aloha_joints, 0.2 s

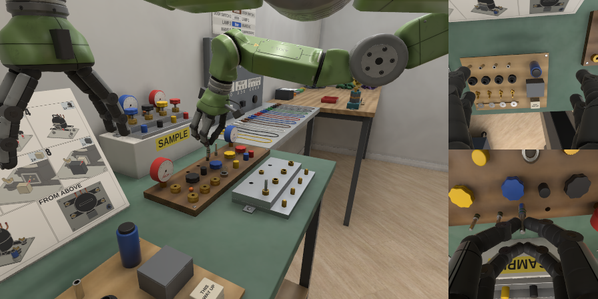R joints -16 2 49 50 145 97 76, 616 -65 91, 35 1 -94, -1 100 0, 1, tips 18 -9 146, 18 8 146, -18 6 146, -18 -5 146. L joints 16 -3 85 27 125 141 -160, 529 324 213, 0 0 -100, 0 -100 0, 126, tips 18 74 147, 18 -74 147, -18 -74 147, -18 74 147. Torso joints 826. Base. Camera 156 473 323, 55 -76 -35, -81 -59 0
[0.274, -0.047, 1.480, 0.476, 2.187, 2.460, -2.799, 1.00, 0.018, 0.074, 0.147, 0.018, -0.074, 0.147, -0.018, -0.074, 0.147, -0.018, 0.074, 0.147, -0.284, 0.027, 0.855, 0.878, 2.535, 1.694, 1.330, 0.01, 0.018, -0.009, 0.146, 0.018, 0.008, 0.146, -0.018, 0.006, 0.146, -0.018, -0.005, 0.146, 0.826, 0.000, 0.000, 0.000]

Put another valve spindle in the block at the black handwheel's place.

[0.273, -0.046, 1.479, 0.477, 2.188, 2.459, -2.797, 1.00, 0.018, 0.074, 0.147, 0.018, -0.074, 0.147, -0.018, -0.074, 0.147, -0.018, 0.074, 0.147, -0.314, -0.203, 0.966, 1.049, 2.490, 1.775, 1.317, 0.00, 0.018, 0.002, 0.141, 0.018, -0.008, 0.139, -0.018, -0.009, 0.139, -0.018, 0.009, 0.139, 0.826, 0.000, 0.000, 0.000]
